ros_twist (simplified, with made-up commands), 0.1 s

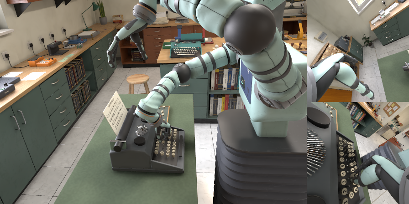R 413 27 107, 8 9 -99, -74 -67 -12, 3, tips 13 28 105, 13 51 105, 6 37 56. L 469 242 544, 0 0 -100, -87 -50 0, 81, tips 13 10 103, 18 -89 104, 3 -90 105. Base. Camera 306 888 746, 14 -88 -46, -99 -12 -7

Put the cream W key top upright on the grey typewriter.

right_twist: {linear: {x: -0.008, y: 0.056, z: -0.051}, angular: {x: 0.04, y: 0.01, z: 0.28}}
right_gripper: {position: 0.000}
right_thumb: {thumb_x: 0.000, thumb_y: 0.000, thumb_z: 0.000}
right_index: {index_x: 0.000, index_y: 0.000, index_z: 0.000}
right_middle: {middle_x: 0.000, middle_y: 0.000, middle_z: 0.000}
left_twist: {linear: {x: 0.000, y: 0.000, z: 0.000}, angular: {x: 0.00, y: 0.00, z: 0.00}}
left_gripper: {position: 0.081}
left_thumb: {thumb_x: 0.000, thumb_y: 0.000, thumb_z: 0.000}
left_index: {index_x: 0.000, index_y: 0.000, index_z: 0.000}
left_middle: {middle_x: 0.000, middle_y: 0.000, middle_z: 0.000}
cmd_vel: {linear: {x: 0.000, y: 0.000}, angular: {z: 0.00}}
